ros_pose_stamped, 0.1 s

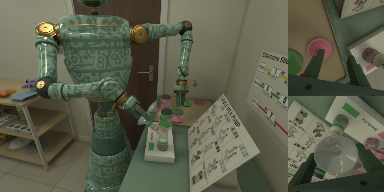R 422 169 999, 24 67 -70, -83 -23 -50, 79. L 234 464 939, 28 -12 -95, 47 -85 24, 46. Base. Camera 976 12 1366, -88 25 -40, 27 96 0
right_pose: {position: {x: 0.4218, y: 0.1688, z: 0.9988}, orientation: {x: -0.778, y: 0.496, z: 0.084, w: 0.376}}
right_gripper: {position: 0.0786}
left_pose: {position: {x: 0.2344, y: 0.4639, z: 0.9390}, orientation: {x: 0.954, y: 0.259, z: 0.120, w: 0.095}}
left_gripper: {position: 0.0460}
base: {forward: 0.0000, left: 0.0000, turn_left: 0.000}

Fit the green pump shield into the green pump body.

right_pose: {position: {x: 0.4220, y: 0.1690, z: 0.9987}, orientation: {x: -0.778, y: 0.496, z: 0.084, w: 0.376}}
right_gripper: {position: 0.0727}
left_pose: {position: {x: 0.2109, y: 0.4651, z: 0.9049}, orientation: {x: 0.939, y: 0.341, z: 0.032, w: 0.028}}
